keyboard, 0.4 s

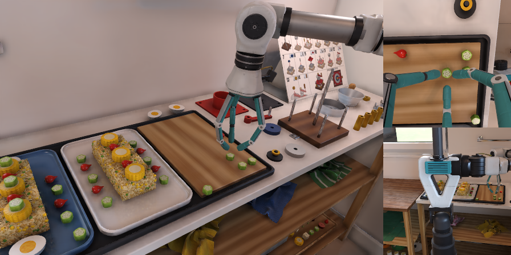R 138 398 602, 0 100 0, 6 0 -100, 25, tips 0 -20 199, 15 9 199, -16 9 198. Camera 458, 4 51 86, 100 -9 0

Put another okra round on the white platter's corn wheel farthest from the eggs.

> a1 f31 q1 z4 thumb 0 -3 2 index 6 3 1 middle -5 3 1
